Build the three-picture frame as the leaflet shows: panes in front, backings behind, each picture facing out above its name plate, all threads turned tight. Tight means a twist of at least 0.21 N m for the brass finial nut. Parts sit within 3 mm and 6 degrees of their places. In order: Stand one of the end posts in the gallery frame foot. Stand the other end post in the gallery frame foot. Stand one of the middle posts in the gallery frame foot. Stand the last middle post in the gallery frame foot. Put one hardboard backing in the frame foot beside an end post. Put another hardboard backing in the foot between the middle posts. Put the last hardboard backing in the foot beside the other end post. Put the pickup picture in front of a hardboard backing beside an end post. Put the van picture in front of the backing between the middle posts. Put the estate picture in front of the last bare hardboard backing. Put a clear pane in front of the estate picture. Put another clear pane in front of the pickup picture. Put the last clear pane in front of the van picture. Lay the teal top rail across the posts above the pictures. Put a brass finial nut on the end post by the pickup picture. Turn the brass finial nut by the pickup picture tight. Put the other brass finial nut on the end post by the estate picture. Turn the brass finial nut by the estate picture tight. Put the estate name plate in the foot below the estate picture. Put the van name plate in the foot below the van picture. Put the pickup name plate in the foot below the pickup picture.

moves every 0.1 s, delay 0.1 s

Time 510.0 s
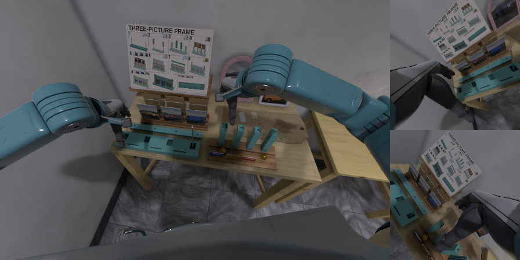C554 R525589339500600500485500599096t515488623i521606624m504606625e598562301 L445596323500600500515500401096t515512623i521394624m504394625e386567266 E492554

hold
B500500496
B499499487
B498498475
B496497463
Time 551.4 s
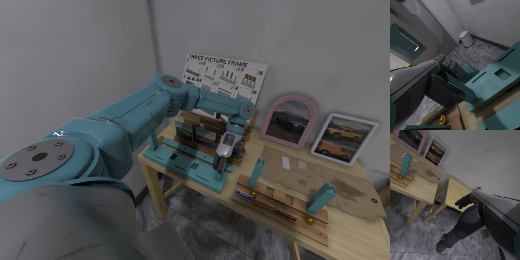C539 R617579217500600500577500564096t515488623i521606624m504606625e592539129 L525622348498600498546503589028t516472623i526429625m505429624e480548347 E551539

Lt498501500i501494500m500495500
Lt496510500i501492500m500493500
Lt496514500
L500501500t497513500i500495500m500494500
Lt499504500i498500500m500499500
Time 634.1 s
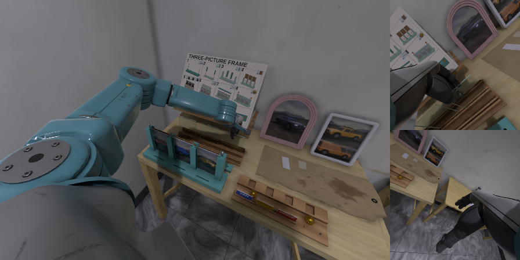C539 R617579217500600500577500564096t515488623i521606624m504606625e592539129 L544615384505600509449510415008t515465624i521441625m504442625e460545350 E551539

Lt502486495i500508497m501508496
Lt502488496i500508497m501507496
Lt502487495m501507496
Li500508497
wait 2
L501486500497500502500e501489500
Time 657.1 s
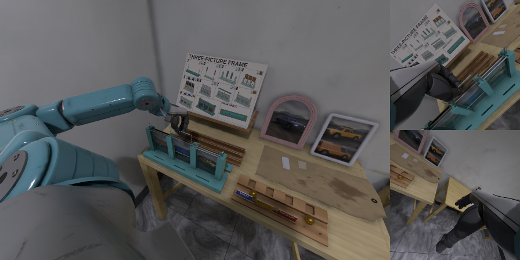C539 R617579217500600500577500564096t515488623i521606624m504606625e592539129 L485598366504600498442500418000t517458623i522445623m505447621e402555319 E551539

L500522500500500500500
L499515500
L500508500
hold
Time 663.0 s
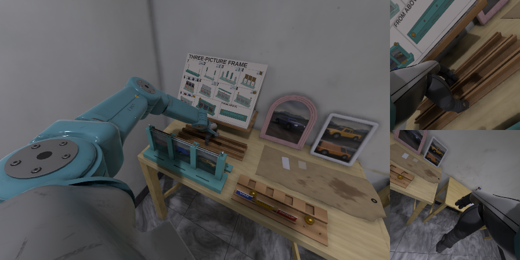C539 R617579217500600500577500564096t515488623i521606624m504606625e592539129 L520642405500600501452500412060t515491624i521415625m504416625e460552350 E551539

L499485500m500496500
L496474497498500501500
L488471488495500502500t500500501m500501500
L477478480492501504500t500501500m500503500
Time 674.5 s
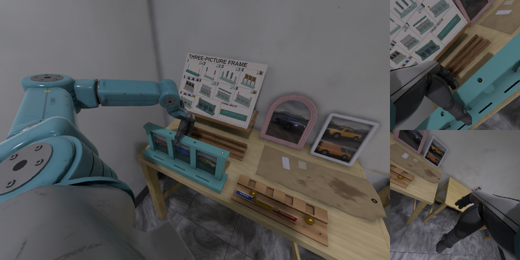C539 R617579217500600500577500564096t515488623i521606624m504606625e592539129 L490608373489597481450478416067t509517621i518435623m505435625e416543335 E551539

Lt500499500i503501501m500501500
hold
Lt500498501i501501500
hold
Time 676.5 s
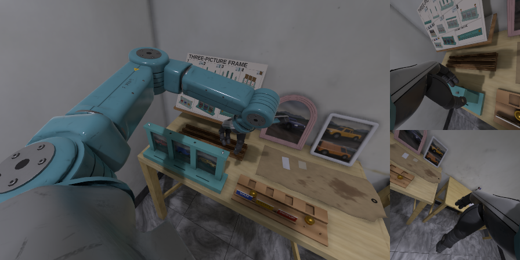C539 R617579217500600500577500564096t515488623i521606624m504606625e592540129 L533596345503600493544492411037t515480624i521428625m504427625e472533349 E551539

L546502470504469503500m500499500e575480465
L542504473503471502500e566490462
L534512478503477502500
L524523484501484501500
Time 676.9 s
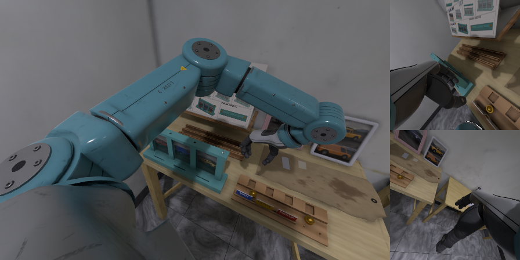C539 R617579217500600500577500564096t515488623i521606624m504606625e592540129 L552597334501600499578499437039t515480624i521426625m504426625e503527336 E551539

L515541491500492500500
L508555496500497500500
L503561498
L500559499e508533490
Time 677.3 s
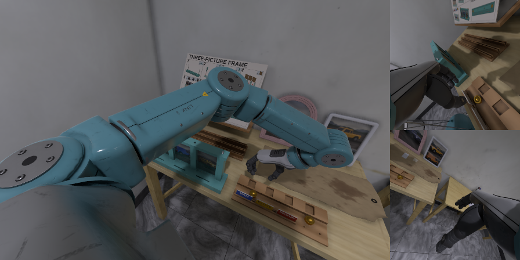C539 R617579217500600500577500564096t515488623i521606624m504606625e592539129 L557616330499600500585500447039t515480624i521426625m504426625e514539329 E551539

L500547500
L500533500
L500517500
hold
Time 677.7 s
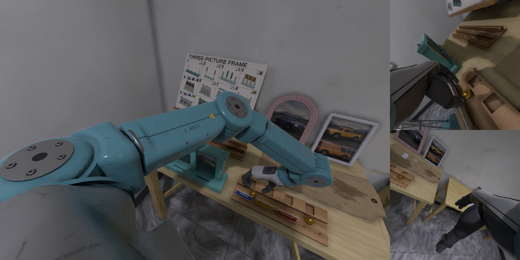C539 R617579217500600500577500564096t515488623i521606624m504606625e592539129 L557634330499600500584500446039t515480624i521426625m504426625e517551324 E551539

hold
hold
L500512501
L499523501501500499500
L499525500
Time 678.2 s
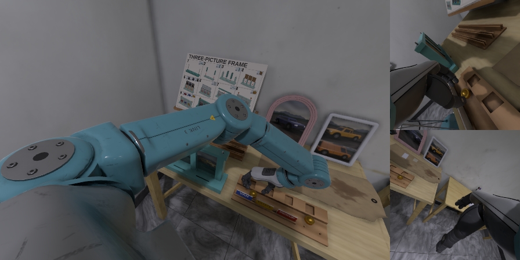C539 R617579217500600500577500564096t515488623i521606624m504606625e592539129 L557635330500600500584500446039t515480624i521426625m504426625e517553324 E551539

L500519500
L501510500
L500504500
hold
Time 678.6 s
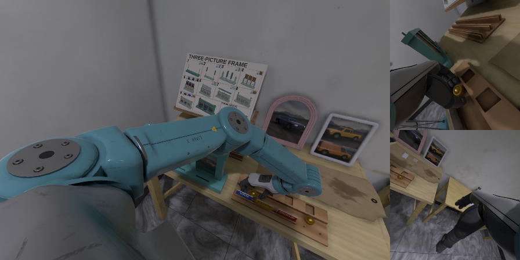C539 R617579217500600500577500564096t515488623i521606624m504606625e592539129 L557644330500600500584500446039t515480624i521426625m504426625e518559321 E551539

hold
hold
Lt500494501i501503501m499503501
Lt501489499i502507499m499507498
Lt501486497i502507499m500507498
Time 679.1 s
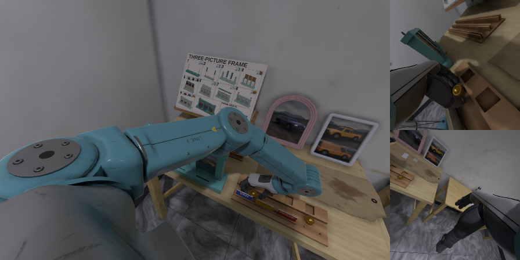C539 R617579217500600500577500564096t515488623i521606624m504606625e592539129 L557644330501600501584500446035t515478625i522427626m504427626e518559321 E551539

Lt502486497i501507499m501507498
Lt502486495i500507498m501507497
Lt501486495i500507498
Lt500486495m501507497
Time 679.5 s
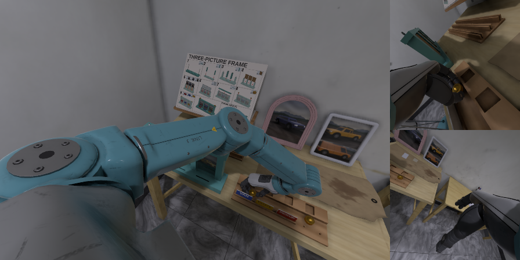C539 R617579217500600500577500564096t515488623i521606624m504606625e592539129 L557644330501600501584500446019t517468623i524433625m504433624e518559321 E551539

hold
Lt500487496
hold
Lm500506498
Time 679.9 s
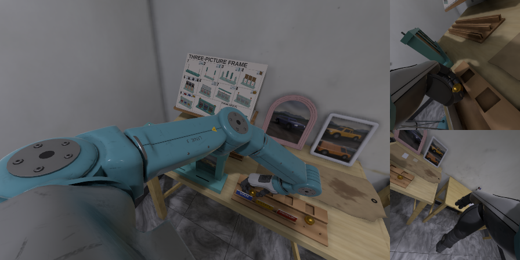C539 R617579217500600500577500564096t515488623i521606624m504606625e592539129 L557644330501600501584500446019t517468623i524433624m505433623e518559321 E551539

hold
hold
L500486500
L500470500
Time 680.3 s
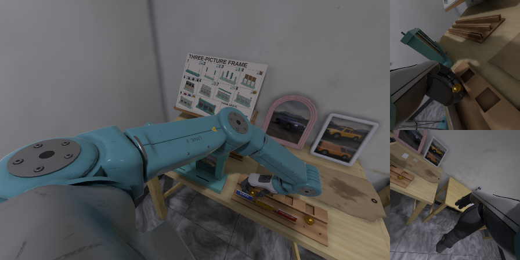C539 R617579217500600500577500564096t515488623i521606624m504606625e592539129 L557643330500600501584500446019t517468623i524433624m505433624e518559321 E551539

L501453501500498500500e496466513
L500442500499496500500
L500436500499494500500
L499435501500493501500
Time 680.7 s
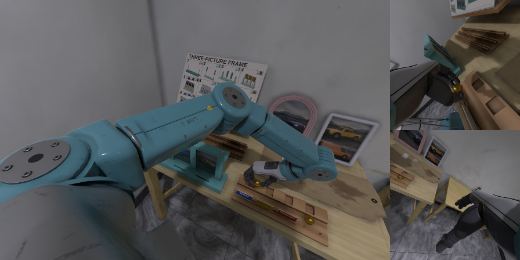C539 R617579217500600500577500564096t515488623i521606624m504606625e592539129 L557623330501600500586499449019t517468623i524433624m505433624e516546327 E551539

L493436504500492501500e490457507
L485440508500492501500e486444504
Re500500501 L469456517500491500500e478438504
L454474525500491500500e468446508
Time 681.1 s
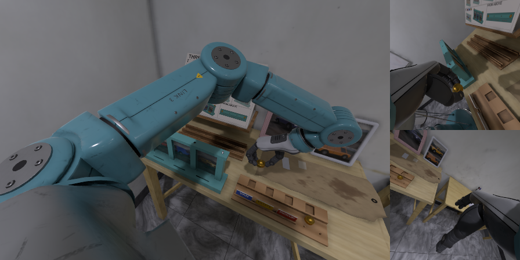C539 R617579217500600500577500564096t515488623i521606624m504606625e592539129 L553597333501600501591499459019t517468623i524433624m505433624e511528330 E551539

L444489531499491501500e460459512
L442496533499492501500e456474516
L442500533500492501500e454485518
L442500532500492500500e449494520
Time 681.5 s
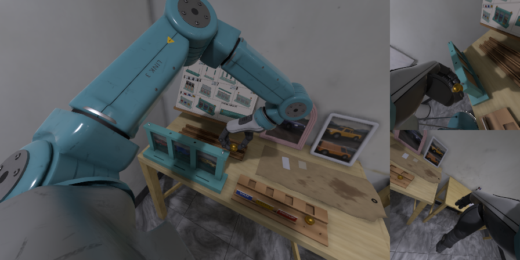C540 R617579217500600500577500564096t515488623i521606624m504606625e592539129 L530593345501600500596499470019t517468623i524433624m505433624e495510335 E551539

L442500531500493500500e443505522
L442500531500493501500e437518523
L442500532500493501500e433528520
L442501532500492501500e434534514
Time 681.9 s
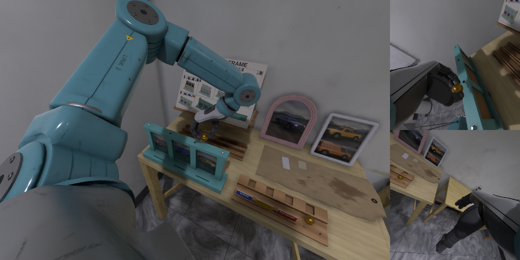C540 R617579217500600500577500564096t515488623i521606624m504606625e592539129 L506593358501600500598499481019t517468623i524433624m505433624e471511344 E551539

L442501532501492501500e438529505
L442500532501493501500e445528499
L443500531501493500500e448528494
L442500532500493500500e453529491
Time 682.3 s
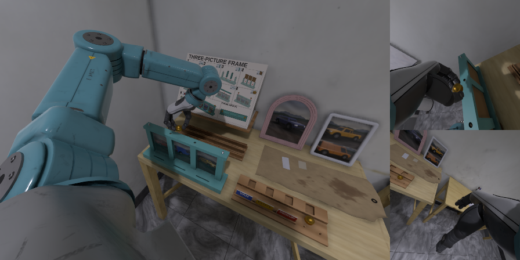C539 R617579217500600500577500564096t515488623i521606624m504606625e592539129 L482593372501600500600499491019t517468623i524433624m505433624e445524347 E551539

L443500532500493501500e461526490
L444500531501493501500
L452502527501493501500
L462505522501495501500
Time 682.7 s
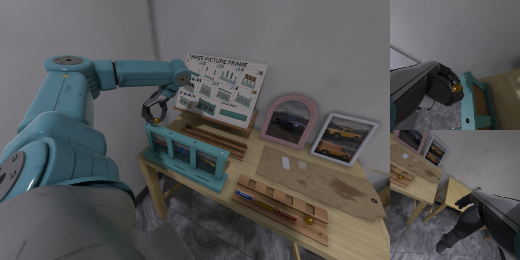C540 R617579217500600500577500564096t515488623i521606624m504606625e592539129 L458593384501600500600499502019t517467623i524433624m505433624e427535342 E551539

L477509514501497501500
L490512507
L498509502
hold
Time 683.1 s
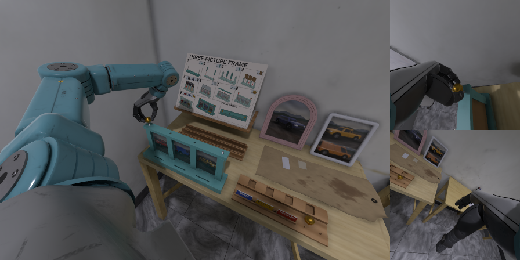C540 R617579217500600500577500564096t515488623i521606624m504606625e592539129 L449597389500600501600500506019t517468623i524433624m505433624e424538340 E551539

hold
hold
L501500501
L501502501499500500500
L500504500
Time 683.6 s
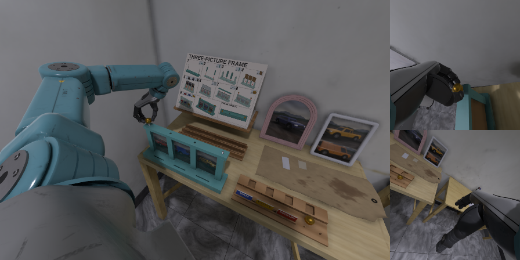C539 R617579217500600500577500564096t515488623i521606624m504606625e592539129 L449598389500600501600500506019t517468623i524433624m505433624e424538340 E551539

L500505500
L500506500
L500506500
hold
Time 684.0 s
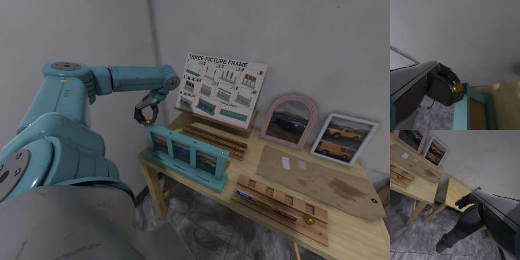C539 R617579217500600500577500564096t515488623i521606624m504606625e592539129 L449600389500600500600500506019t517468623i524433624m505433624e425538341 E551539

L500501500
hold
hold
L500500500500510499500
L500500499500521499500
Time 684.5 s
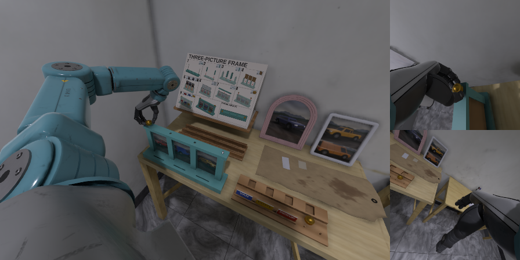C540 R617579217500600500577500564096t515488623i521606624m504606625e592539129 L449601389500600500600500505019t517468623i524433624m505433624e425538341 E551539

L500500499500536500500
L500500499500549500500
L500500498500556499500e460523467
L500500498500557499500
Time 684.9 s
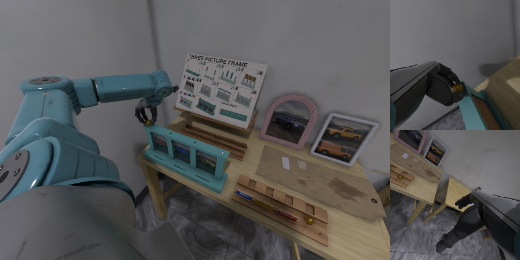C539 R617579217500600500577500564096t515488623i521606624m504606625e592539129 L449601389501600500586499450019t517468623i524433624m505433623e415544334 E551539

L499500498500558500500
L499500498500557500500
L499500498500556500500e475513461
L499501499500555500500
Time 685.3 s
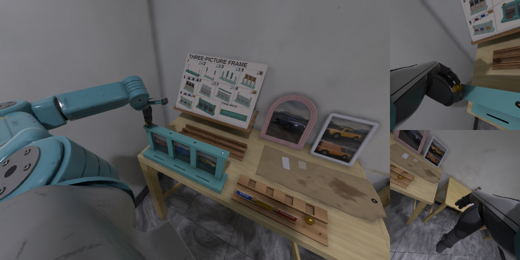C539 R617579217500600500577500564096t515488623i521606624m504606625e592539129 L449601388500600499522499402019t517467623i524433624m505433624e400551318 E551539

L499501499500552499500e487493480
Re500501500 L499501499499547499500e492478492
L499501500499544500500e499477501
L499500500500543500500
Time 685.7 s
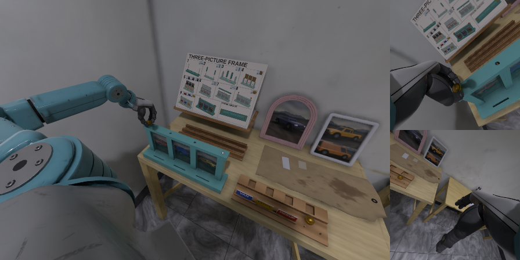C540 R617579217500600500577500564096t515488623i521606624m504606625e592539129 L448601388499600499452499412019t517467623i524433624m505433624e394549309 E551539

L499501500500543500500
L499501500500546500500
L500501500500551500500
L500501501499555500500
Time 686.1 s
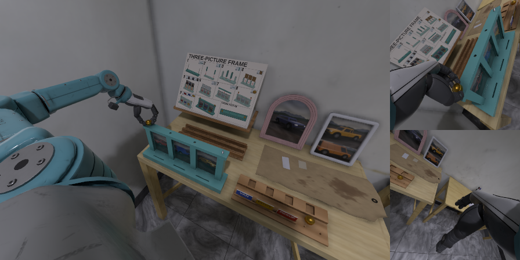C539 R617579217500600500577500564096t515488623i521606624m504606625e592539129 L447601388499600500409499459019t517467623i524433624m505433624e397547314 E551539

L500500501499557500500
L500500501500558500500
L501500501500558500500
L501500501500558501500e558485540
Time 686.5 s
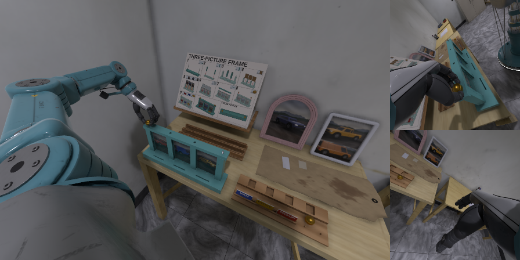C540 R617579217500600500577500564096t515488623i521606624m504606625e592539128 L447600389500600500407500538019t517467623i524433624m505433624e411544331 E551539

L501500500500558502500
L501500500500554502500
L502501500500547501500
L501500500500534501500
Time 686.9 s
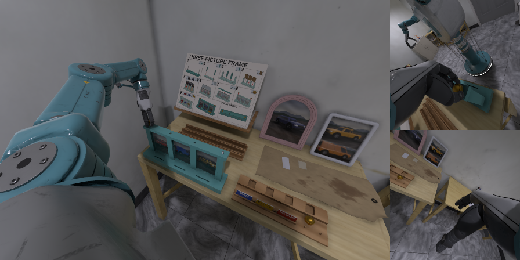C540 R617579217500600500577500564096t515488623i521606624m504606625e592539128 L448601389501600501461500592019t517468623i524434624m505433623e434540345 E551539

L500500499500517501500
L500500499
hold
hold
Lt497507500i500497499m500497499
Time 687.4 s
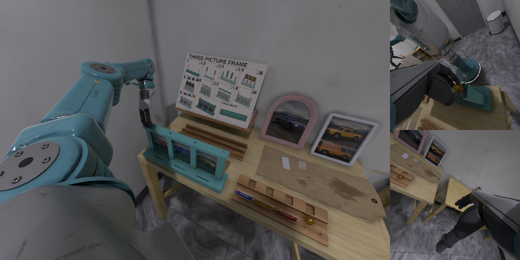C540 R617579217500600500577500564096t515488623i521606624m504606625e592539128 L448601390501600501483500598019t517468623i524434624m505434623e439541347 E551539

Lt497508500
Lt497509500i499497499m501497499
L500501500500500501500t498509500i500494500m501496500
Lt499505501i499495501m500494502
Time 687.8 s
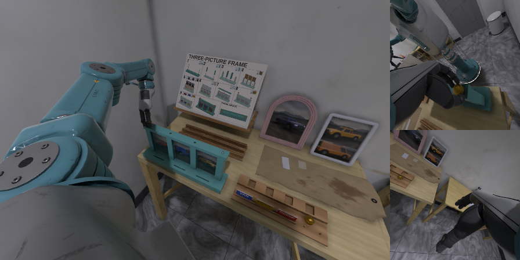C539 R617579217500600500577500564096t515488623i521606624m504606625e592539129 L448601389500600501483500599030t515476623i524431623m505431622e439540347 E551539

Lt499502501i498498501m499496502
Lt499500501i498501501
Li498501500m499500501
Li499500501
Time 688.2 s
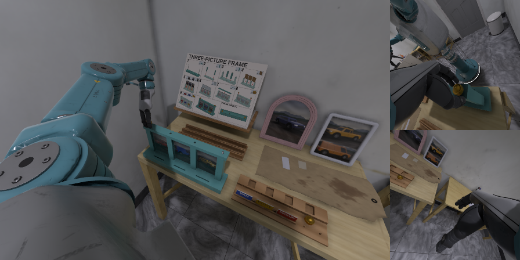C539 R617579217500600500577500564096t515488623i521606624m504606625e592539129 L448601389500600501483499599037t513480624i522428624m504426624e439541347 E551539

hold
Li500499501
hold
Li500499500
L500500499t502499500i500501500
L501500498500499500500t502495500i500503500m500501500
L501499498499492500500t502498500i500502500
L501499499499482500500t501498500
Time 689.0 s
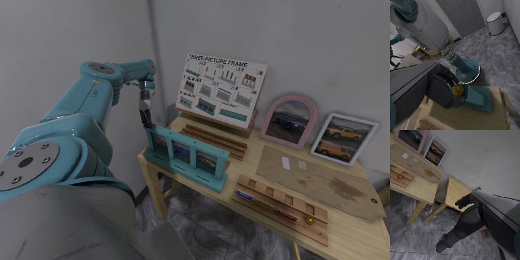C539 R617579217500600500577500564096t515488623i521606624m504606625e592539129 L448601389500600500482500598036t515479624i521428625m504426625e438540347 E551539

L500500500500468500500t501495499i500503499m500502500
L499501500501455500500t499500500i499500500m500499500
L499500500501447499500t500497500i500502500m500501500
L500499500500444499500t500494499i500504500m500502500
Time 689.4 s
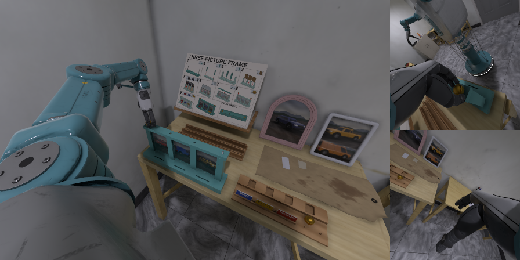C540 R617579217500600500577500564096t515488623i521606624m504606625e592539129 L448601389499600500443499582030t515475624i521430625m504428625e430541344 E551539

Re500500499 L500499500500443499500t501491498i500506499m500503499e445513461
L500500500500443499500t500503500i500498500m500501500
L502501499501443499500t500507501
L501500499501443499500t500507501i500496501m500500501
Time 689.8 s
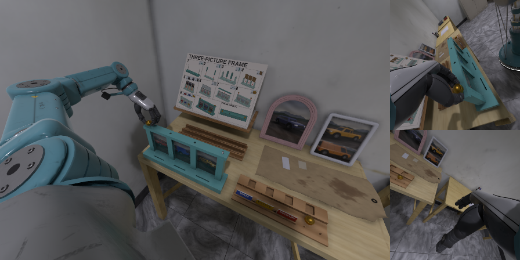C539 R617579217500600500577500564096t515488623i521606624m504606625e592539129 L448601389499600500401499516025t515472623i521433625m504430624e409545329 E551539

L500499500501446499500t500503501e471505460
L500499500501451499500i500500501
L500499500501455499500t500499500i500501500
L501499500500457499500e491490486
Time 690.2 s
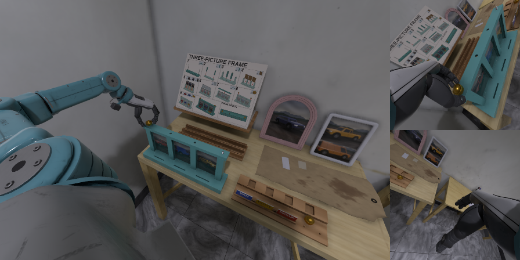C539 R617579217500600500577500564096t515488623i521606624m504606625e592539129 L448602389499600500418499442034t515478625i521429626m504430625e397547314 E551539

L501500500500458499500e496499493
L501500500500457500500
L500500500500454500500
L500499501501451500500e509503517
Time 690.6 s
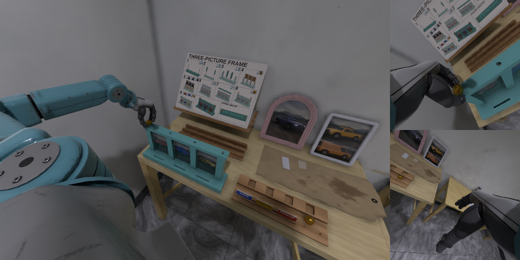C539 R617579217500600500577500564096t515488623i521606624m504606625e592539129 L448601389499600499467499406032t515477624i521430626m504430625e394545310 E551539

L501500501501447500500
L500500501501444500500
L500500501500443501500
L500500501499443501500
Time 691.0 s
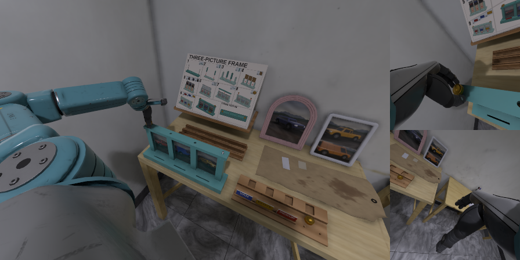C539 R617580217500600500577500564096t515488623i521606624m504606625e592539129 L449601389501600500539500408032t515477624i521430626m504430625e401545320 E551539

L500500500499443501500
L500501499499444501500
L500500499499449501500
L500500500499457501500
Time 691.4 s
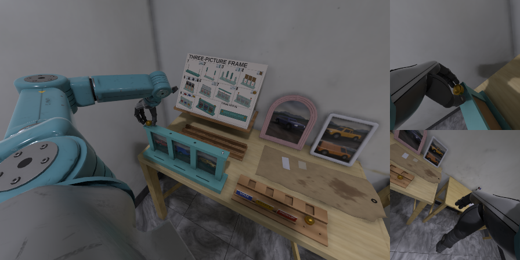C539 R617580217500600500577500564096t515488623i521606624m504606625e592539129 L449601389501600500594499465032t515477624i521430626m504430625e416542335 E551539

L501500500500473501500
hold
hold
hold
